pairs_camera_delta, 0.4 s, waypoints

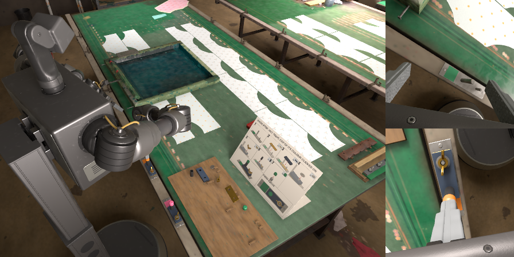R -243 146 1417, 1 71 70, -87 36 -35, 0. L -458 -128 1593, 48 43 76, 71 32 -63, 110. Base. Camera 1960, -1 -71 -70

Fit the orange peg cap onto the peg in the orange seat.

R: position x=+0 y=-4 z=-5 rotation rx=-0.2 ry=+0.0 rz=+0.1 grip=+32 | L: position x=+1 y=-1 z=+1 rotation rx=-0.1 ry=+0.0 rz=+0.0 | base forward=+0 left=+0 turn_left=+0.0
